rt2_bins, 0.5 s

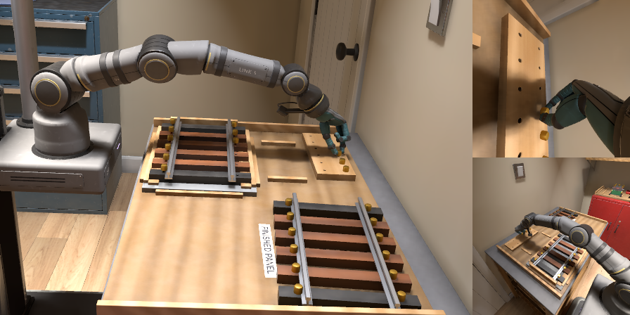R 744 -43 50, 26 -37 -89, 83 56 0, 3, tips 13 27 104, 13 50 105, 6 37 61. Base. Camera 421 -1274 578, 5 91 -41, 100 -3 6

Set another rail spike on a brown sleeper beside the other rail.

0 74 117 163 129 129 174 255 127 125 129 128 132 130 128 128 125 128 128 128
